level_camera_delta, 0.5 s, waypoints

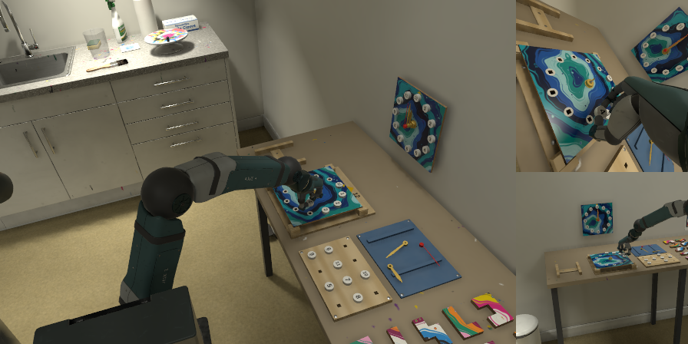R 90 816 877, 0 100 0, 71 0 71, 10, tips 17 28 106, 18 63 108, 7 44 68. Base. Camera 872, -5 61 79, 100 9 0

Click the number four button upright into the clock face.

R500529496500500500497t500500499i501496498m500500500 B500500500
